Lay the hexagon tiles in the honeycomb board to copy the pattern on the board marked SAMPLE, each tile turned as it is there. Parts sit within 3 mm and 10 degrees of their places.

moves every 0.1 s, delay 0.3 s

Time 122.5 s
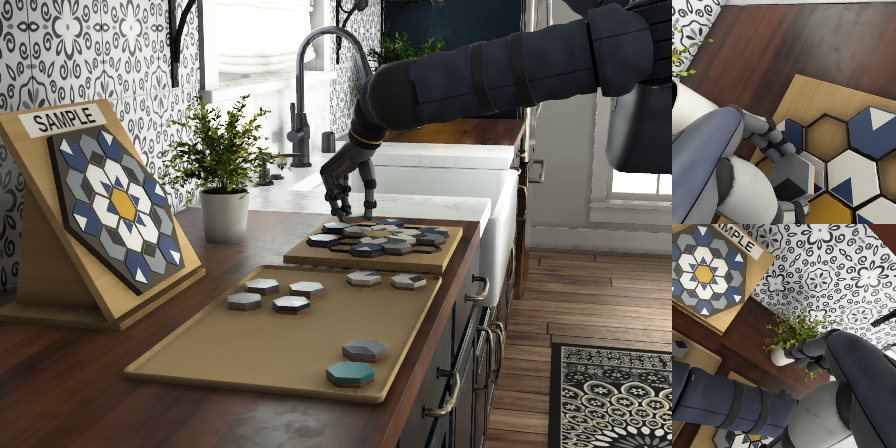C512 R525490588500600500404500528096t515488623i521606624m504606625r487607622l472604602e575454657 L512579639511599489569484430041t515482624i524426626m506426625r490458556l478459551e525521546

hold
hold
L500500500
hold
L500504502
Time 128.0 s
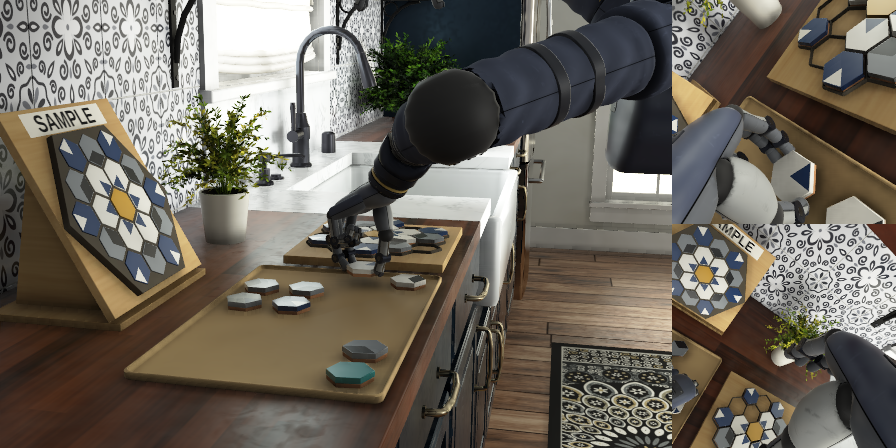C512 R525490588500600500404500528096t515488623i521606624m504606625r487607622l472604602e575454657 L512584572500600500576500435042t515482624i524426626m506425625r490460563l479461557e531522475

L496498547497502497500m500506498r500499497l500500498e484499550
L496499548497502497500e487498551
L497499548497502497500i500507499r500499498l500499498e491500551
L497500547498501497500e495501550
L496501547498501498500e498499550
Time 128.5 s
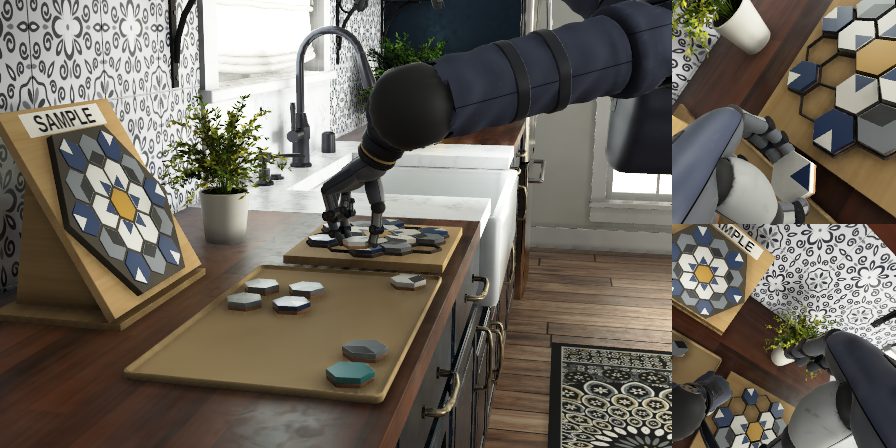C512 R525490588500600500404500528096t515488623i521606624m504606625r487607622l472604602e575454657 L510579593505600495574492433041t515482624i523426626m506426625r490460558l479461553e521520501

L496502545498502498500r499499499l500499499e501499548
L497502540498502498500
L498502529498501498500
L499501517r500498499
L499501507
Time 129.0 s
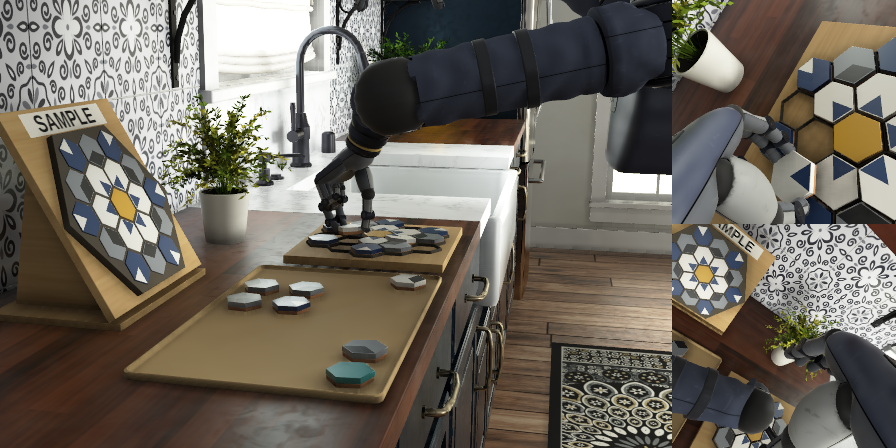C512 R525490588500600500404500528096t515488623i521606624m504606625r487607622l472604602e575454657 L508580616511599490572485432041t515482624i524426626m506426625r490459557l479459552e520520523

L500500502
hold
hold
L500504500
L500508500
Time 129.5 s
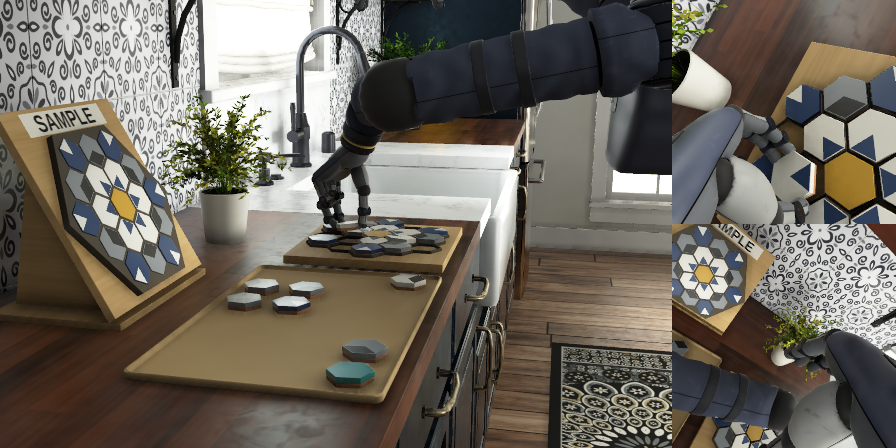C512 R525490588500600500404500528096t515488623i521606624m504606625r487607622l472604602e575454657 L508580625512598488571483431041t515482624i524426626m506426625r490457556l478459551e521521533

L500509500
L500507500t500491499i499505499m500504499
L500505500t500497500i500502500m500501500
Lt500501500i500499500m500499500
Lt500502500i500497500m500497500
